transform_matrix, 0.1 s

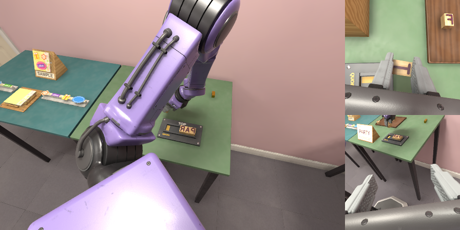R 335 -188 1110, 13 90 -43, 98 -17 -6, 94. L 344 490 926, -30 51 -81, 85 53 1, 33. Base. Head 56 52. Camera 92 62 1493, 34 51 -79, 83 -56 0
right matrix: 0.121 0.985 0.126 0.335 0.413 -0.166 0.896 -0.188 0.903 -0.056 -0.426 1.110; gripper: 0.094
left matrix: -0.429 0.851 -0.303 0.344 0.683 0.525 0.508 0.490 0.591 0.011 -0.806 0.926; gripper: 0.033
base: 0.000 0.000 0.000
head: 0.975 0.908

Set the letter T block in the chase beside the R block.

right matrix: 0.121 0.985 0.127 0.335 0.412 -0.166 0.896 -0.187 0.903 -0.056 -0.426 1.110
left matrix: -0.534 0.753 -0.386 0.339 0.607 0.659 0.445 0.413 0.589 0.003 -0.808 0.913; gripper: 0.025
head: 0.974 0.908
